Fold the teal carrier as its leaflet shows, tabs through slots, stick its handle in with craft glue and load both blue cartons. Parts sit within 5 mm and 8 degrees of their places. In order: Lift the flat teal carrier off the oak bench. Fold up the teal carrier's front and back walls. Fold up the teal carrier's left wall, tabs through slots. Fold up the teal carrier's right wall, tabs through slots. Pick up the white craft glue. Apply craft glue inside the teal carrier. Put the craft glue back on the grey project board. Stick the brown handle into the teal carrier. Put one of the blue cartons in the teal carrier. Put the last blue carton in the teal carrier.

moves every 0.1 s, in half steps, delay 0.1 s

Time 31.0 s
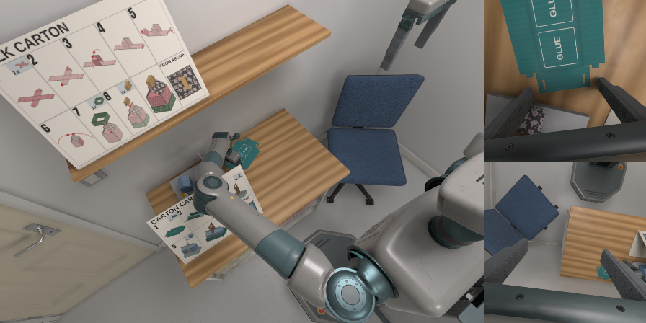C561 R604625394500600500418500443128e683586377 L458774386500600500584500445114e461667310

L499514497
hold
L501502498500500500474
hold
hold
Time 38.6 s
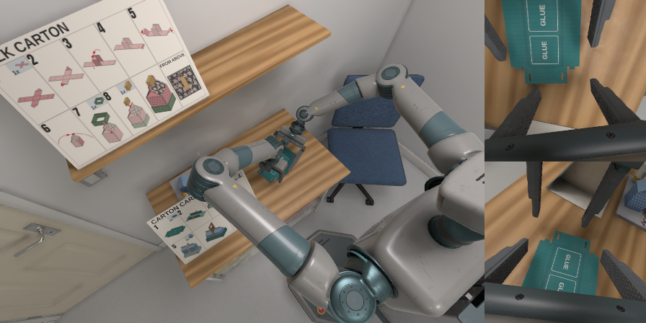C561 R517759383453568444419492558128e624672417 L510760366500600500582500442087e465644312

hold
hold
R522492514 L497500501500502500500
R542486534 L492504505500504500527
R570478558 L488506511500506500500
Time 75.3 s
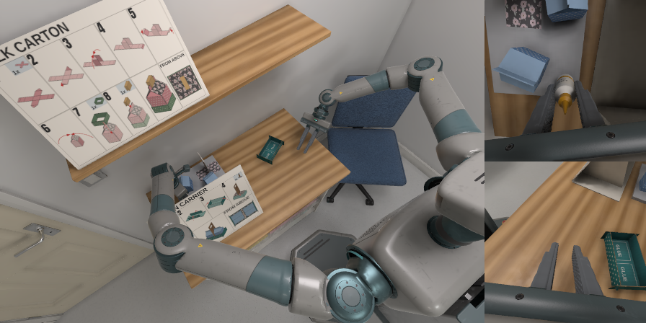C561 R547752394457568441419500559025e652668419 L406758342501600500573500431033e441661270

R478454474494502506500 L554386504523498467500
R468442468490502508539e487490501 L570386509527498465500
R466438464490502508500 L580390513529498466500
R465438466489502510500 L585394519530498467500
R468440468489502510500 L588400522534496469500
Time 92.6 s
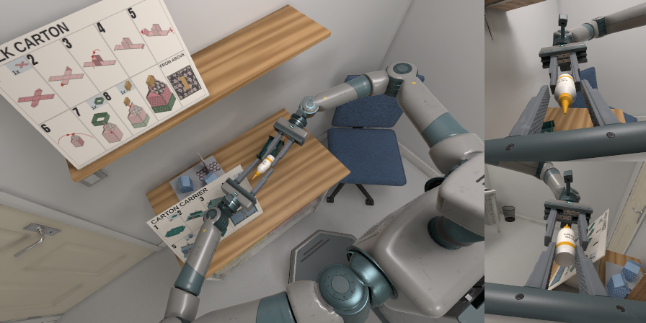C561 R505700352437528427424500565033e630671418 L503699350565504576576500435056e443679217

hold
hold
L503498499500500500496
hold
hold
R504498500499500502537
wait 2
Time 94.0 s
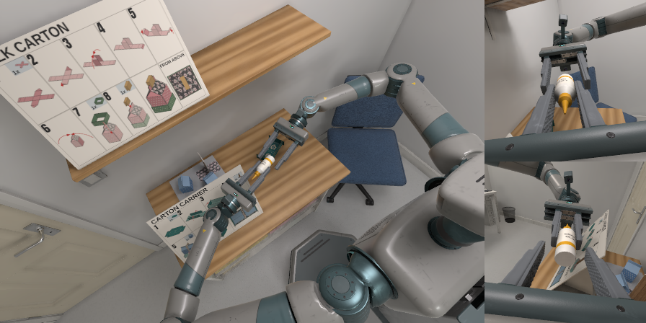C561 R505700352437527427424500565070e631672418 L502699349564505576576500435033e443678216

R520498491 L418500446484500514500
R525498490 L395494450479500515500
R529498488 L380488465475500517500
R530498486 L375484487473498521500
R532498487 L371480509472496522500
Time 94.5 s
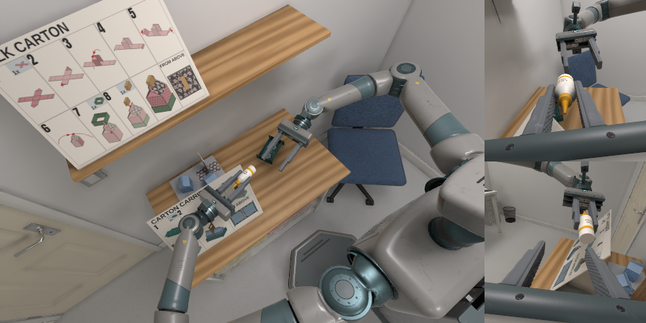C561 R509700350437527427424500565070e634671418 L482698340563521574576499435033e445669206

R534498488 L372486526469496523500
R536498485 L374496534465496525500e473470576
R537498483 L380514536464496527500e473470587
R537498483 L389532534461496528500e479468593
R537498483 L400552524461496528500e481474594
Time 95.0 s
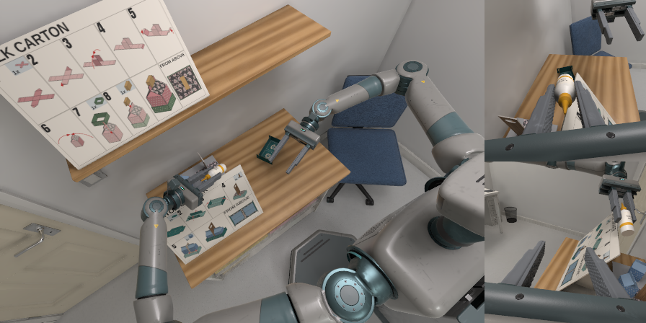C561 R516700347437527427424500565070e639671418 L454698345556549567578497438033e442663216

R537498483 L409566516461498528500e484476592
R534498484 L416578506461500528500
R534496484 L422586500461502528500
R533498485 L427590496460502526500
R533498485 L427592496460502526500
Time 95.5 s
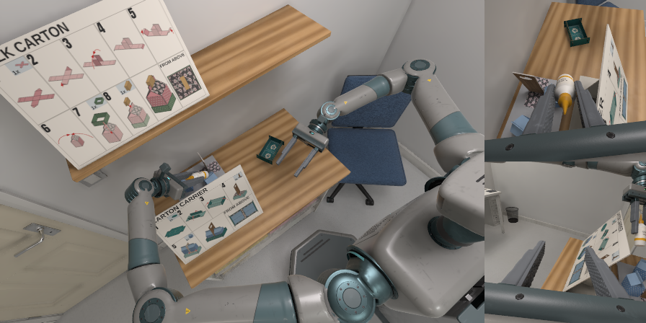C561 R523700344437527427424500565070e645670419 L434714347543576548579494439033e439658234

R533498485 L428592494461502528500
R534498484 L429594493463504529500
R534498484 L431596489464504531500
R535498482 L436600485464502531500
R535498482 L441606484467500534500e511512580
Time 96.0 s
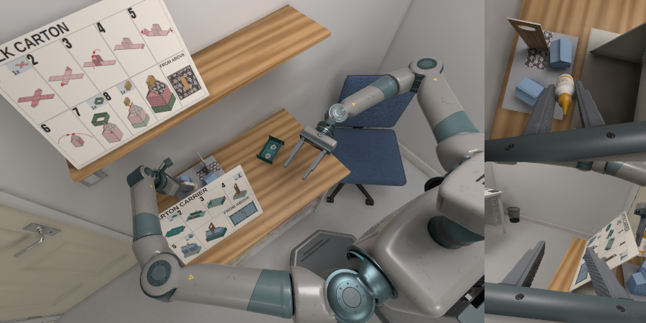C561 R529700341437527427424500565070e650669419 L417734345527593523580492440033e439659252

R537498483 L449612484469500535500
R534498484 L459604486473500535500
R527500487 L472584492479500529500
R518500490 L487562499487500520500
L496546500
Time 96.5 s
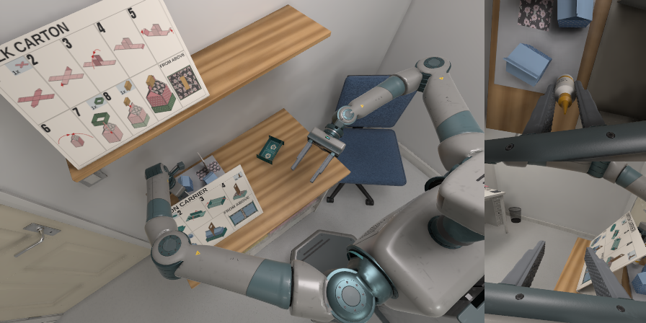C561 R536700338437527427424500565070e656668418 L407756342504600503581498442033e441662266

L501534498
R504498498 L503524499
L503516499502500501523
hold
hold
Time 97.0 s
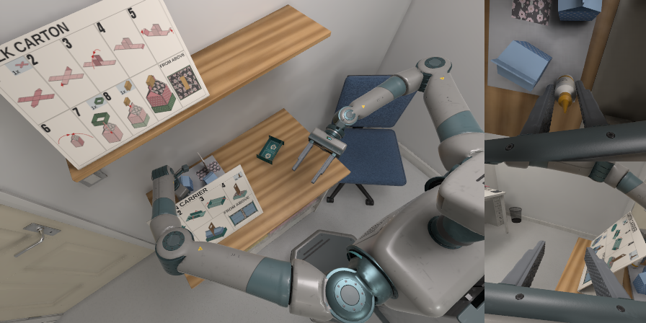C561 R536700337437527427424500565070e657668418 L406763342501600502581500442053e441666269

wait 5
R502498497
hold
hold
hold
L504462498
L504428498
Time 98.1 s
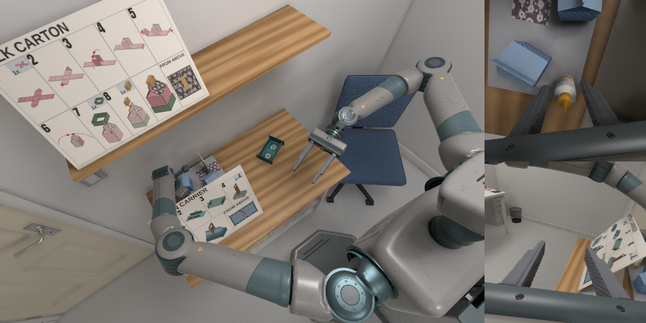C561 R536700337437527427424500565070e656668418 L406763342501600502581500442056e441666269

L503400499
L504398500500504500500
L507406504498516499500
L509416508498532499500
L514436516499542502500
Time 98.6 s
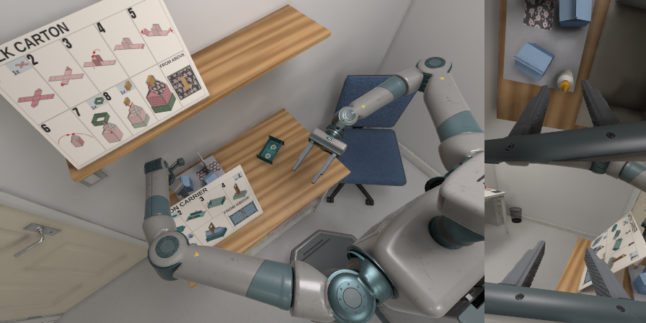C561 R536700337437527427424500565070e656668418 L406745342501600502580501439056e440657265

L518452523499546502484
L521468530499546502500e510486537
Re497492501 L524478534500546500500e511488542
L524484537500548500500e511498542
L524486537500548500500e512498541
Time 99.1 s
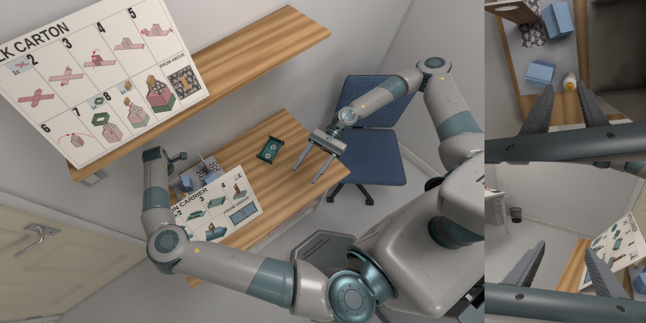C561 R536700337437527427424500565070e656668418 L410736348501600501555500417040e442652269

L522488536500548500500e512504545
L521486534502546501500
L522486536502546501500
L522486536501546503500
L521488537499546502500
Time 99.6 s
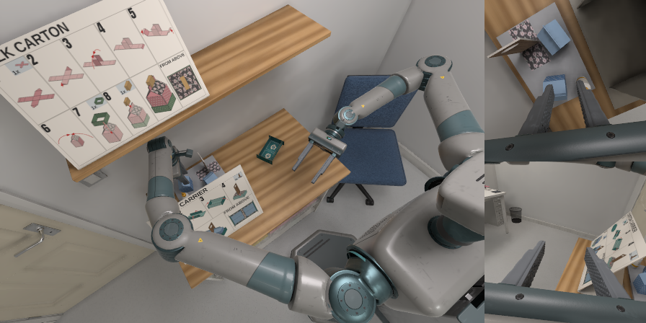C561 R536700337437527427424500565070e656666418 L414733356501600501523501403040e444652276

L521488537499546502500
L521490537500546500500
L523490538502548501500
L522490536502548501500
L522492536501546503500
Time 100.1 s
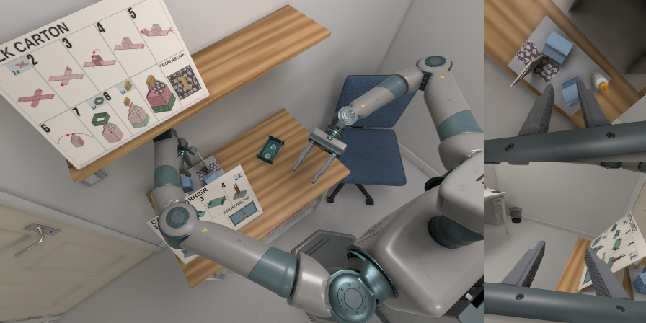C561 R536700337437527427424500565070e656666418 L418731364501600501487501401040e446652284

L522492536501546503500
L521492537501546503500
L521492537500546500500
L521490537500546500500
L521490537499546502500
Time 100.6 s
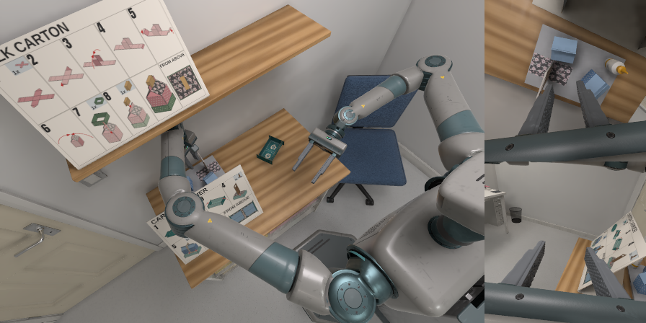C561 R536700337437527427424500565070e656666418 L422730373500600501453501412040e450653291

L520492536501548503500
L519502533499548502500
L516514527499546502500
L512522519499538502500
L508526510500528500500
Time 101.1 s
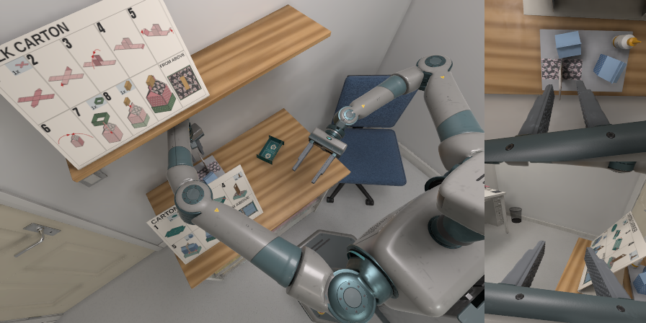C561 R537700337437527427424500565070e656666418 L426730381500600500425500433040e454654300

L505516503500516500500
hold
hold
hold
hold
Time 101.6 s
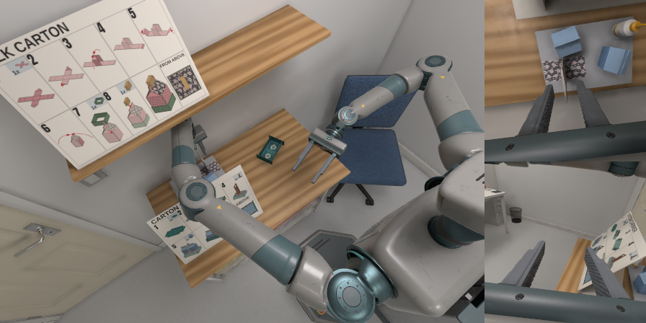C561 R537700337437527427424500565070e656666418 L427733382500600500417500444040e455656302

hold
L499498497
L500498496
hold
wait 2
L504516498
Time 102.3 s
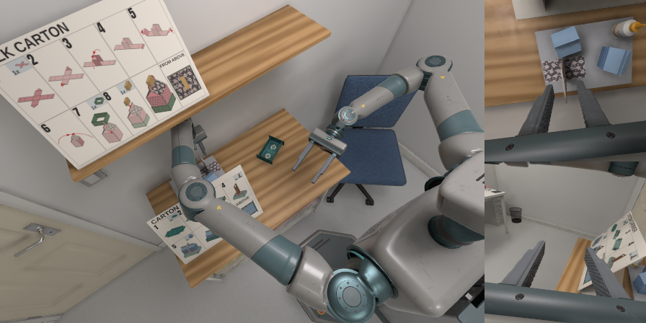C561 R537700337437527427424500565070e656666418 L427733382500600500417500444040e455656302

L506536499
L506562499
L503578499
L503588499
L502590497
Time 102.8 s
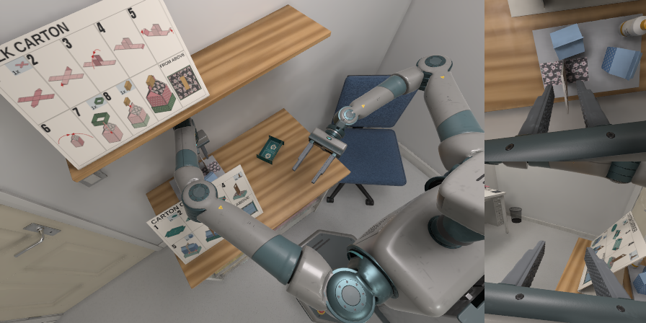C561 R537700337437527427424500565070e656666418 L427744383500600499417500444040e456662303

L502574497
L502554497
L502528497
L502512497
hold
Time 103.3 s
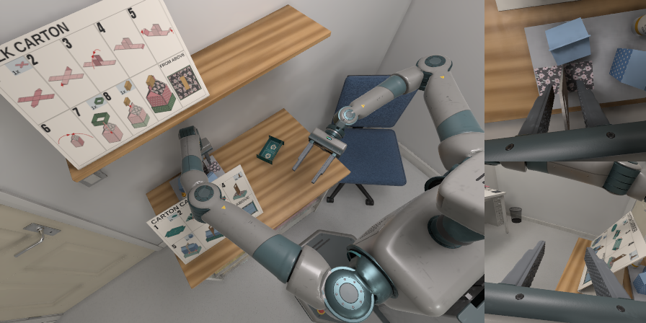C561 R537700337437527427424500565070e656666418 L427758382500600500417500444040e457670304

L501498498500500500460
hold
hold
hold
hold
hold
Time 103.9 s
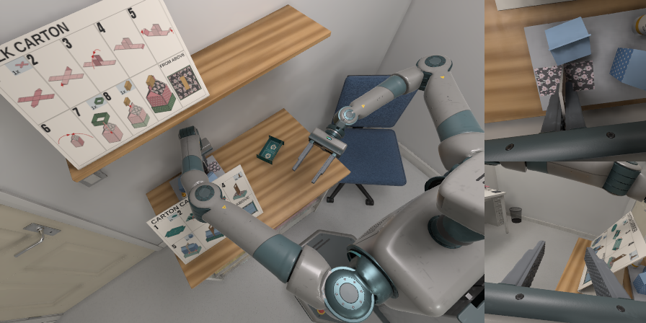C561 R537700337437527427424500565070e656666418 L427758383500600500417500444003e458671305

L502458497e502472501
L502420497
L502386497
L508384498
L532396509501494498500
L563414523499486497500
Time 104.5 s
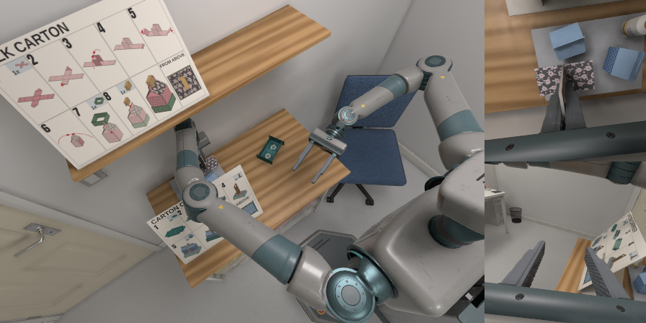C561 R537700337437527427424500565070e656666418 L428743383499600500417500444003e456661302

L592442537499482497500
L613464543499482497500
L621482544501484498500
L624494540501484498500
L623504538501484498500
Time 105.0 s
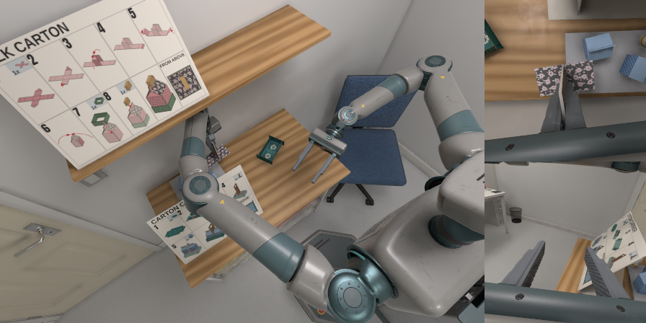C561 R537700337437527427424500565070e656666418 L446730390501600500424501435003e458653306

L623512538499486497500e538502548
L622520535500486500500e540504549
L622524535500486500500e545504552
L622526532500484500500
L622528532500484500500
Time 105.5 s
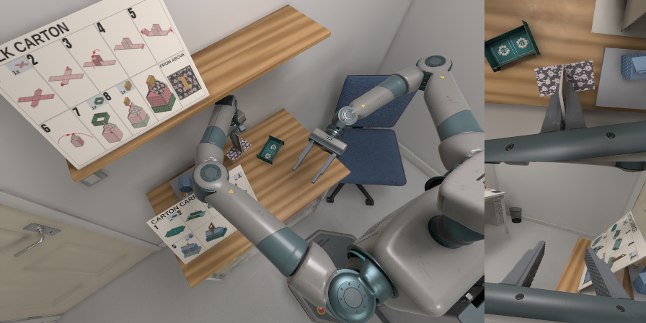C561 R537700337437527427424500565070e656666418 L473734399501600500432500426003e465652314

L620532531500484500500
L620536531500486500500
L617542529500484500500
L611546527500484500500
L586546521503486499500
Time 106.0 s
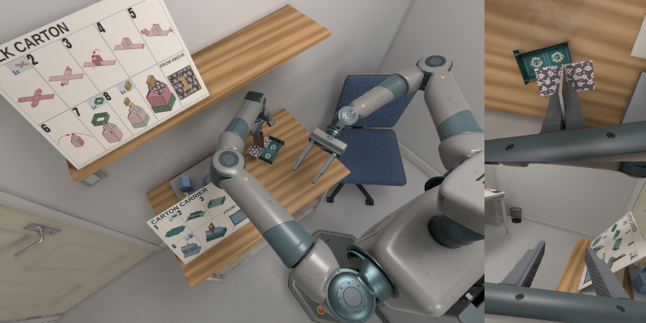C561 R537700337437527427424500565070e656666418 L499741406500600499441500419003e477655326

L560540514503488499500
L530528505
hold
hold
hold
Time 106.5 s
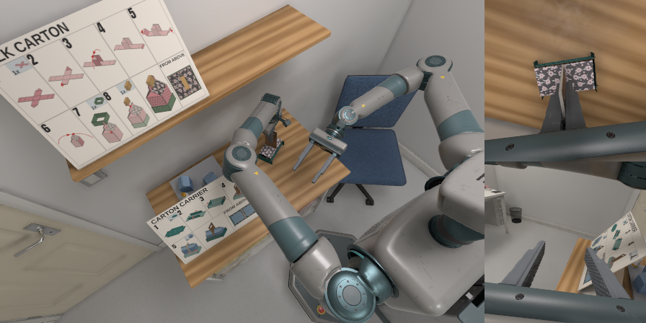C561 R537700337437527427424500565070e656666418 L511749410500600500448500415003e484660332

hold
hold
hold
L498498496
hold
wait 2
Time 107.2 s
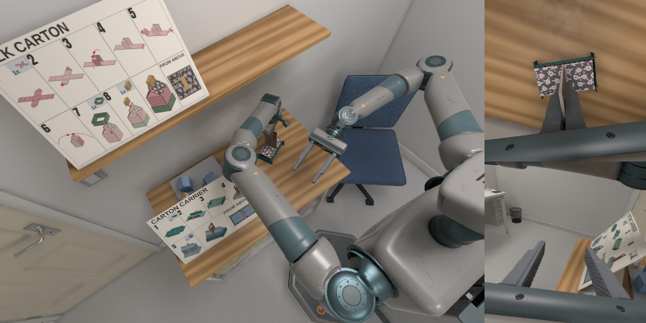C561 R537700337437527427424500565070e656666418 L511749410500600500448500415003e484660331

L498502496
L496504495499498502500
L494508494
L499512494
L499518494
L500522496
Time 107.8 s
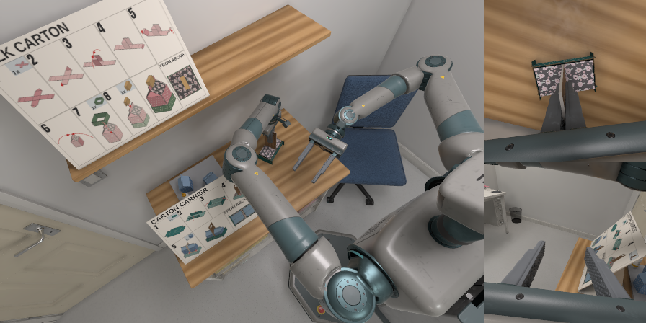C561 R537700337437527427424500565070e656666418 L510751410500600500449499414003e484661332

L499528497
L499532497
L499534497
L499530497
L499524497
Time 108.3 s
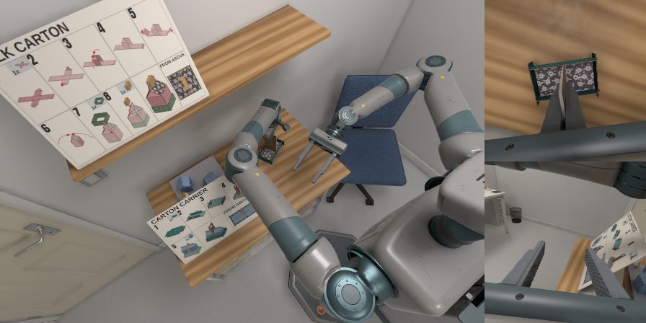C561 R537700337437527427424500565070e656666418 L510757409499600499449499414003e484665332

L499516497
L499510497
hold
hold
hold
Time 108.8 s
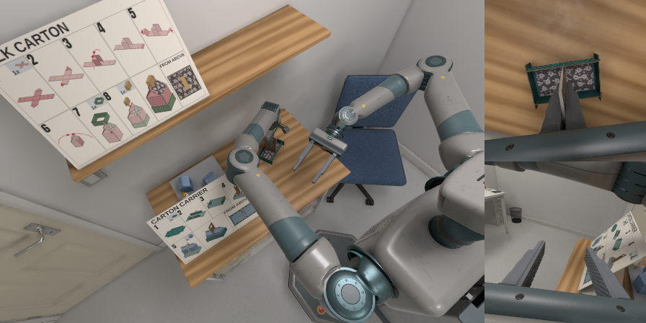C561 R537700337437527427424500565070e656666418 L510761410500600500449499414003e485667332

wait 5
L500498496
L500494496
L500490496
L499486497
L499486497
hold
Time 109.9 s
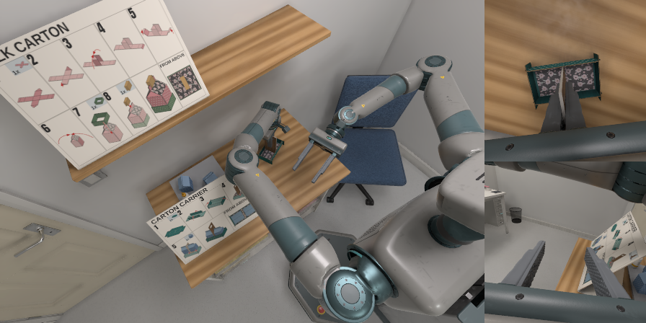C561 R537700337437527427424500565070e656666418 L510760410499600500449499414003e485667332

hold
hold
L499502497
L500508496
L500510496
L500508496500500500527
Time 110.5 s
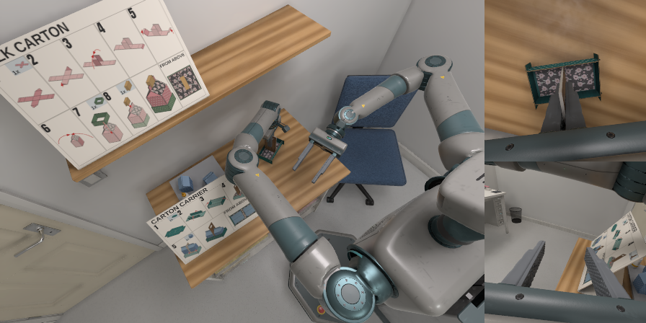C561 R537700337437527427424500565070e656666418 L510760410499600500449499414003e485667332

hold
hold
L499498497
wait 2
L499476497
L499452497
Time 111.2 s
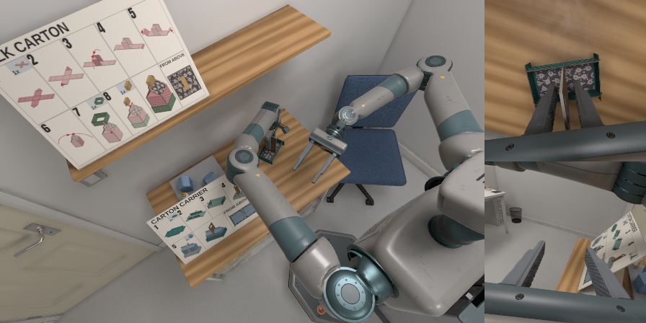C561 R537700337437527427424500565070e656666418 L510761410499600499449499414030e485667332

L499418497
L500396496e494434494
L500384496
L498382496500498500500
L486402489500484500500
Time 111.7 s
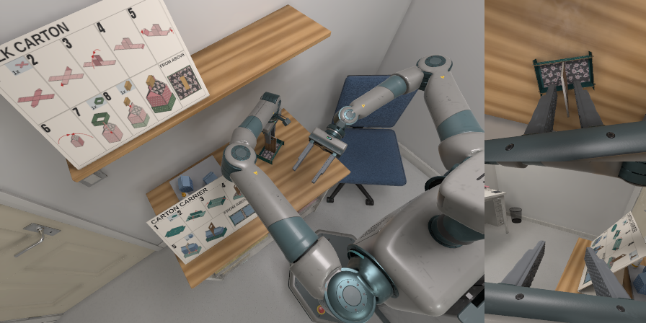C561 R537700337437527427424500565070e656666418 L510744410499600500449500414030e483656331

L469426478503470499540
L442458461503458499540
L422482448501454498531
L405498440500454500500
L400508437500454500500
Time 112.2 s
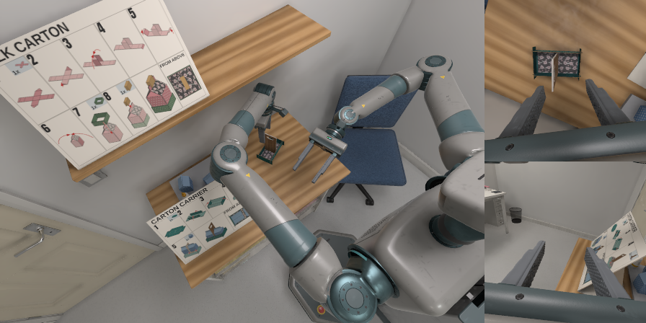C561 R537700337437527427424500565070e656666418 L502730405499600501468501405072e476647324

L397512435500454500500
L395512434498454499500e444502436
L392514432498454499500e446504435
L391514433500454500500e451502436
L391516433500454500500
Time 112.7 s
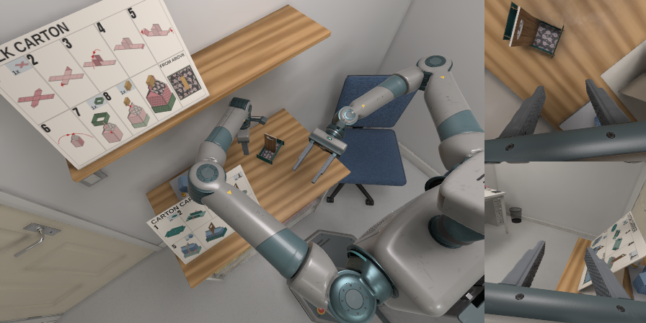C561 R537700337437527427424500565070e656666418 L480733391500600500503500400072e462646309

L391518433500454500500
L392520434500454500500
L394522435500454500500
L396522436500454500500
L399524436500454500500
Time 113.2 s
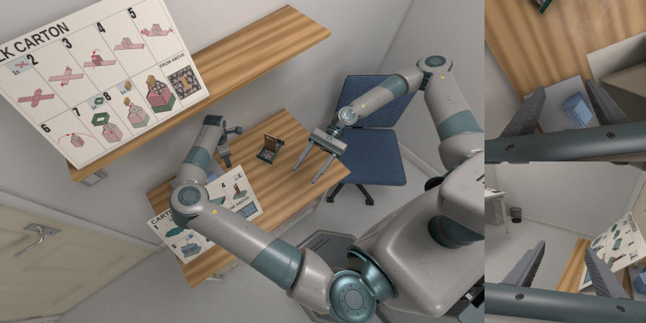C561 R537700337437527427424500565070e656666418 L456737377500600500537501407072e451648294

L405530440498454499500
L417536448497454501500e486522470
L439538461499462502500e491522487
L463532476499472502500e497518493
L484520488502484501500e498516503
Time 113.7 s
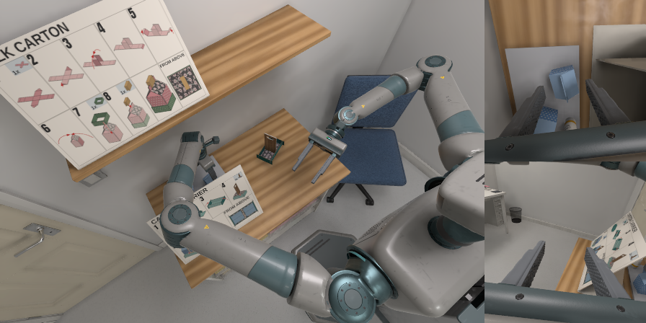C561 R536700337437527427424500565070e656666418 L436744365500600499566499425072e446653284

Le501508503
hold
hold
hold
L503498499
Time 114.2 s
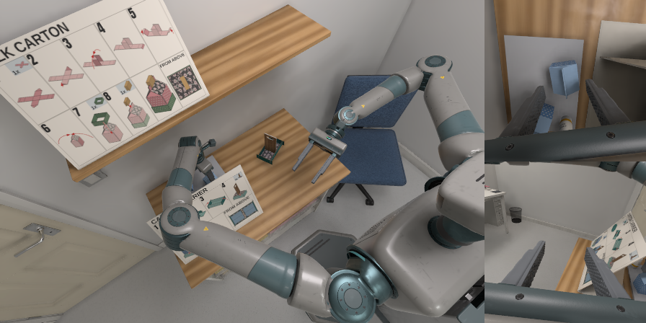C561 R536700337437527427424500565070e656666418 L434747364500600500571500430072e446654283

hold
L504498500
L506498502
hold
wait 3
L503528499500500500497
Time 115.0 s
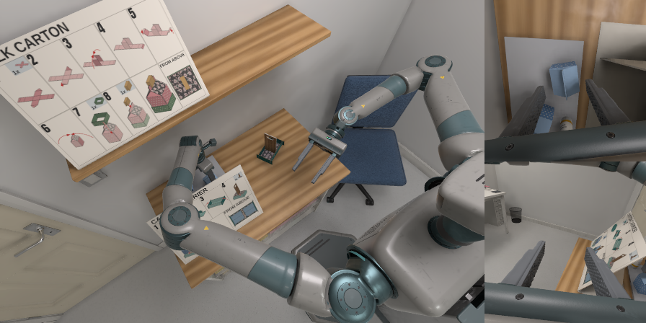C561 R536700337437527427424500565070e656666418 L435747364500600500571500430072e446654283

L502558501498502499500
L503584499498502499497
L500582500
L501556498502500501497
L501526498
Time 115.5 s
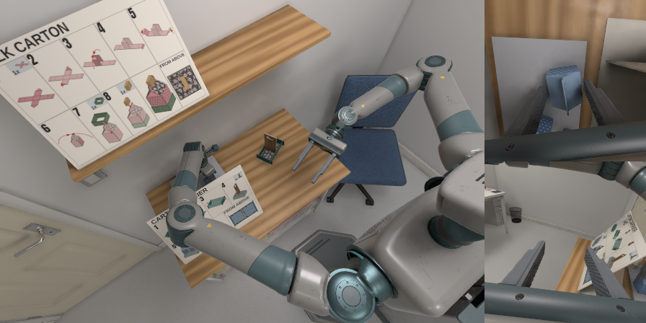C561 R536700337437527427424500565070e656666418 L435761365501600499571499429063e447661286

hold
L502498497500500500497
hold
L503498499500500500497
hold
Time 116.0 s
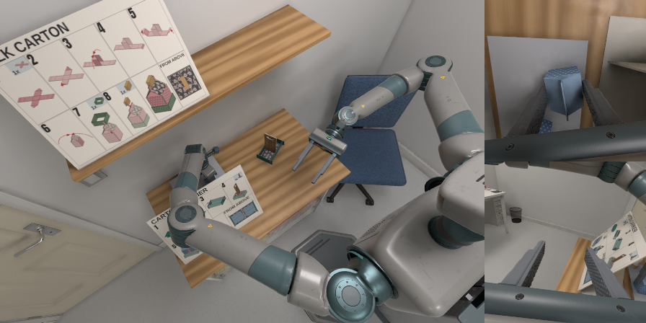C561 R537700337437527427424500565070e656666418 L435763364500600500571499429057e447663286

L501498498500500500497
hold
L501496498500500500497
hold
L503498499500500500497
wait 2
L501478498
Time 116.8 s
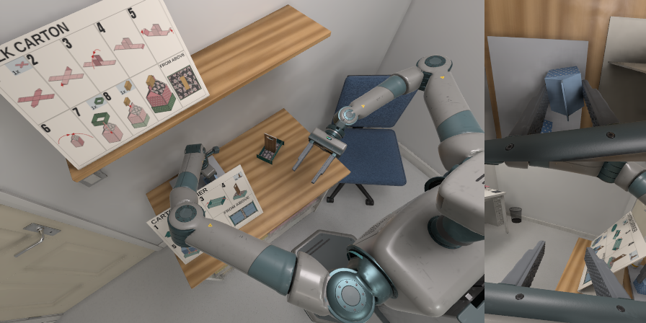C561 R536700337437527427424500565070e656666418 L435763365501600499571499429056e447663286

L506458502502500501497
L523438524502496501500
L547434546502492501500
L566444572502490501500e532474565
L579460585502492501500e541484581
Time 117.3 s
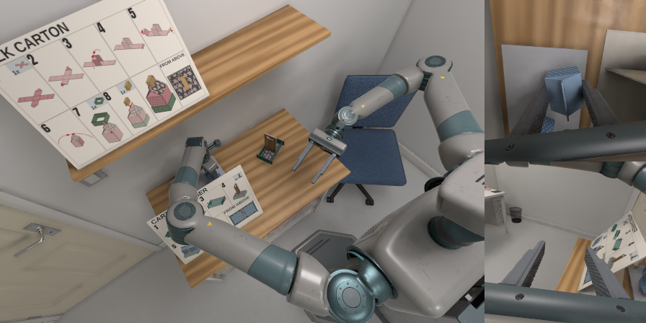C561 R536700337437527427424500565070e656666418 L439753370500600501573500431056e447659287

L584474591503492499500e549490588
L588480593503494499500
L589484592503494499500
L587486591503494499500
L587488591503492499500
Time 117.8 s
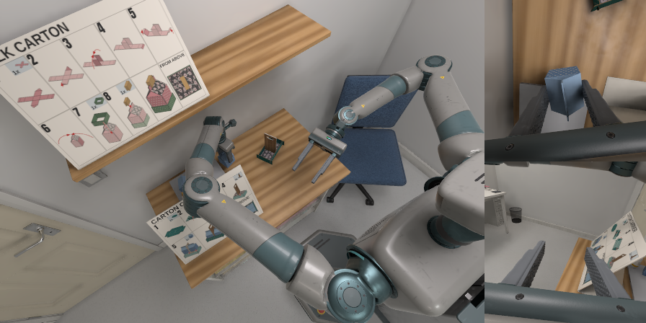C561 R537700337437527427424500565070e656666418 L457748390500600502576501435056e457656305

L587488591503492499500
L590490590502492501500
L590490590502494501500
L591490588502494501500
L592492587503494499500
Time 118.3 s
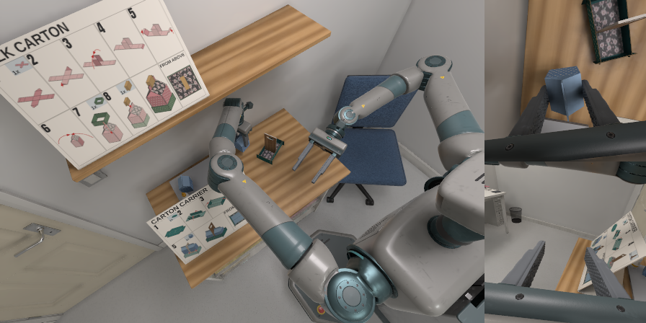C561 R537700337437527427424500565070e656666418 L476746410500600503580501440056e473658323

L595492582503492499500
L599494575503492499500
L607494556502492501500
L613496531499492502500
L609500493497492501500
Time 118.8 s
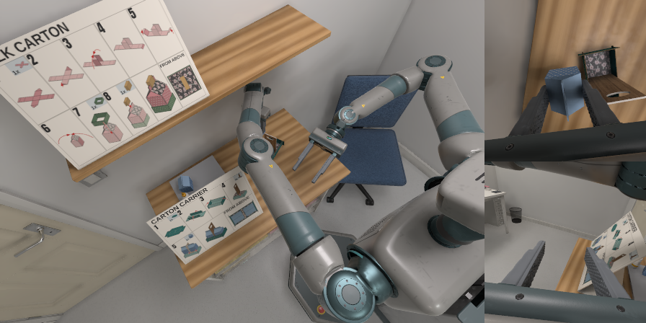C561 R537700337437527427424500565070e656666418 L498745427500600503583501444056e496663339

L601506457497494501500e492476497
L576516444496494500500e471478489
L552522448
L527520465
hold
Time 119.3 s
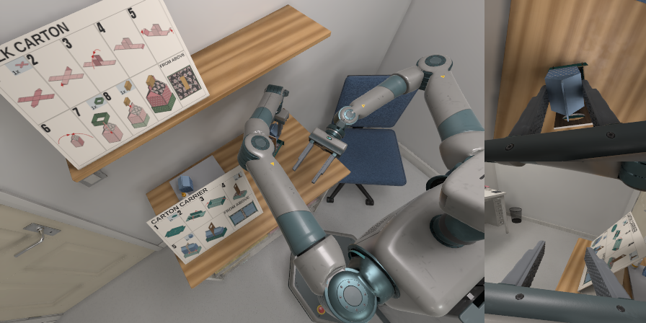C561 R537700337437527427424500565070e656666418 L515748420499600500586501448056e497659339

hold
L500498496498500499500
L499496494
hold
L498498496
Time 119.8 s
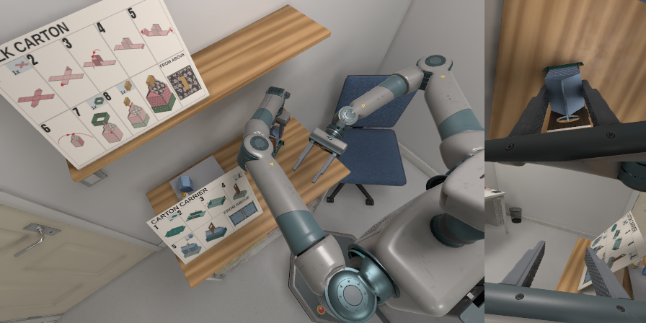C561 R537700337437527427424500565070e656666418 L516750419500600499586500448056e496659339

L494506491
L490516486501498498500
L489526484
L492530486
L496536491
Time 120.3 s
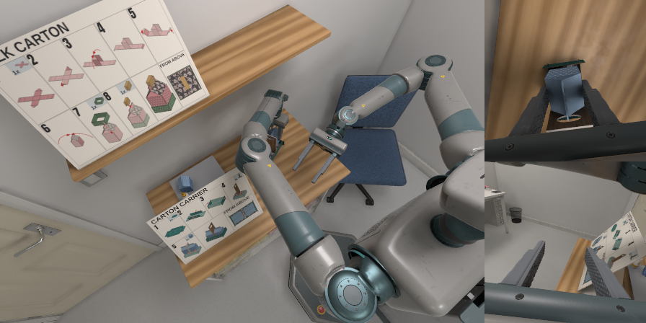C561 R537700337437527427424500565070e656666418 L515753417501600500586499449056e494660338

L499542494
L500546496502500501500
L502544497
L499534497
L499524497500500500516
